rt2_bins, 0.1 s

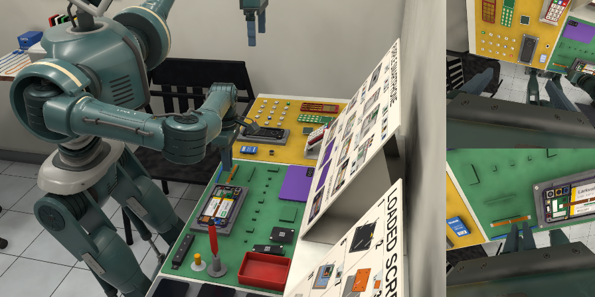R 342 53 48, -1 -1 -100, 0 -100 1, 10. L 365 338 320, 0 0 -100, 0 -100 0, 110. Base. Camera 698 -992 759, -28 81 -51, 95 29 -7

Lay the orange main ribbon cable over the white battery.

0 127 134 123 128 128 128 232 128 128 128 128 128 128 0 128 128 128
